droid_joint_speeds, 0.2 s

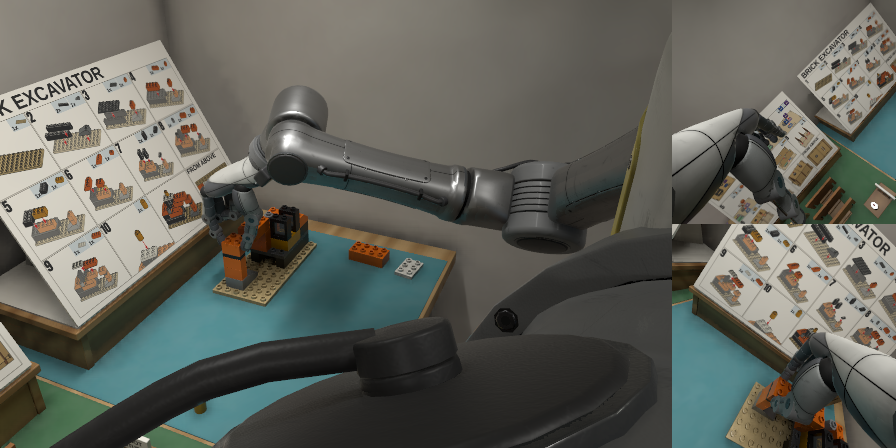R joints 34 34 -29 95 33 -70 23, 721 -237 92, 2 0 -100, 96 28 2, 14, tips 15 29 134, 16 70 135, 7 49 68, -12 46 60. L joints 58 49 -33 128 53 -110 67, 606 186 370, 0 0 -100, -100 0 0, 104, tips 9 10 133, 25 -112 135, 6 -113 135, -11 -113 131. Torso joints 732. Base. Camera 87 282 581, 55 -67 -50, -77 -63 0

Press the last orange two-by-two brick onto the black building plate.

[0.02, 0.02, 0.02, 0.05, 0.02, -0.05, 0.02, 0.99, -0.005, -0.150, 0.050, -0.025, 0.150, 0.055, 0.000, 0.000, 0.000, 0.000, 0.000, 0.000, 0.00, 0.00, 0.00, 0.01, 0.00, 0.00, 0.00, 0.00, 0.000, 0.000, 0.000, 0.000, 0.000, 0.000, 0.000, 0.000, 0.000, 0.000, 0.000, 0.000, 0.000, 0.000, 0.000, 0.00]
